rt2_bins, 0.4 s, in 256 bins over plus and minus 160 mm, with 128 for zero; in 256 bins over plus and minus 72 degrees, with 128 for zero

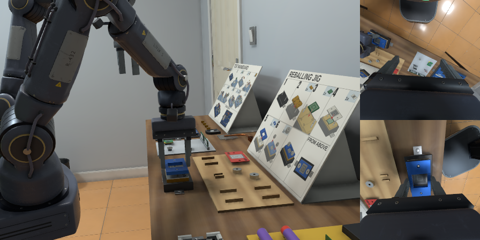R 408 -215 56, -1 0 -100, -92 38 1, 55. L 396 47 294, 0 0 -100, 0 100 0, 110. Camera -1 -1024 349, 46 87 -19, 88 -48 -6

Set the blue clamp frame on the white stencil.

0 127 128 127 128 128 128 150 128 128 128 128 128 128 0
